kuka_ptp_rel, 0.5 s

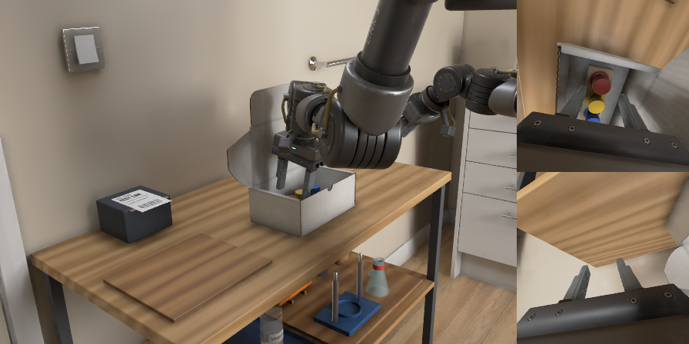R joints -7 0 0 109 0 -57 1, 513 -261 937, 71 0 -71, 0 100 0, 49. L joints 19 -2 -29 78 -8 -87 -42, 527 88 875, 19 4 -98, 96 19 19, 59. Torso joints 945. Base. Camera -248 773 1265, 75 -58 -32, -62 -79 -4

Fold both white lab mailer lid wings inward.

R: PTP_REL {A1 2.45, A2 2.05, A3 6.26, A4 -2.93, A5 -26.45, A6 6.58, A7 12.93}
L: PTP_REL {A1 -6.08, A2 22.26, A3 -17.67, A4 22.32, A5 17.48, A6 21.52, A7 14.77}
L: GRIP(49.2)
